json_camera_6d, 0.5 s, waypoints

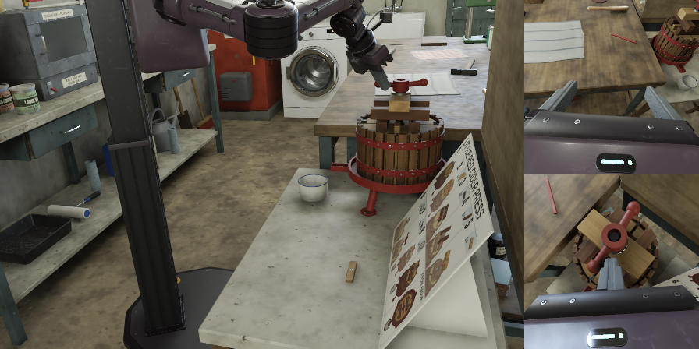R 314 -230 1203, 55 63 54, 45 32 -83, 0. L 112 -492 1717, 76 63 -15, -47 39 -79, 110. Base. Camera 624, -7 -91 -40
{"right": {"position": [0.314, -0.230, 1.203], "rotation": [0.703, -0.704, 0.104, 0.448, 0.324, -0.833], "gripper": 0.000}, "left": {"position": [0.112, -0.492, 1.717], "rotation": [0.443, -0.673, -0.592, -0.471, 0.387, -0.792], "gripper": 0.110}, "base": [0.000, 0.000, 0.000]}

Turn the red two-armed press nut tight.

{"right": {"position": [0.350, -0.259, 1.265], "rotation": [0.704, -0.702, 0.108, 0.451, 0.325, -0.831], "gripper": 0.000}, "left": {"position": [0.113, -0.492, 1.717], "rotation": [0.444, -0.672, -0.593, -0.471, 0.387, -0.792], "gripper": 0.110}, "base": [0.000, 0.000, 0.000]}
